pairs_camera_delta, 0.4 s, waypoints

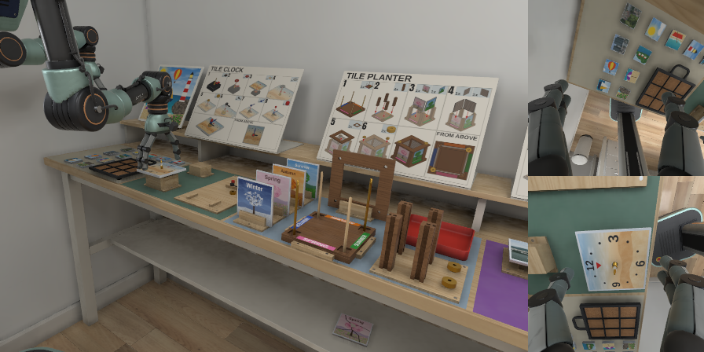R -325 -50 1101, -4 95 31, -56 24 -80, 121, tips 0 -70 146, 12 69 147, -12 69 147. L -661 -286 1343, -4 95 30, 96 12 -24, 126, tips 0 75 145, 12 -74 147, -12 -74 147. Base. Camera 1207, 4 -95 -31

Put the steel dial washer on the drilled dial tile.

R: position x=+9 y=-5 z=-1 rotation rx=-0.1 ry=+0.0 rz=+0.0 grip=-11 thumb thumb_x=+0 thumb_y=+9 thumb_z=+0 index index_x=+0 index_y=-8 index_z=+0 middle middle_x=+0 middle_y=-7 middle_z=+0 | L: position x=+0 y=+0 z=+0 | base forward=+0 left=+0 turn_left=+0.0
